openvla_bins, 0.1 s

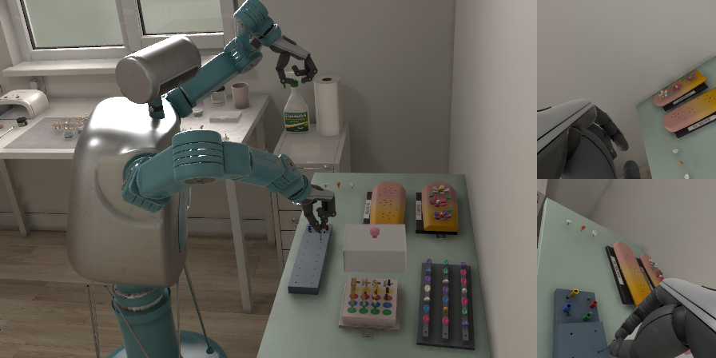R 129 113 1543, 14 87 48, 83 -37 43, 0, tips 15 38 124, 16 54 126, 7 43 69. L 79 -253 1685, 9 89 45, -99 12 -4, 7, tips 18 -31 106, 18 -63 108, 7 -43 74. Base. Camera 879, -9 -89 -45

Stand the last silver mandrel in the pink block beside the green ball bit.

129 121 120 128 128 128 0 128 128 128 128 128 128 128 128 128 128 128 128 128 128 128 20 128 128 128 128 128 128 128 128 128 128 128 128
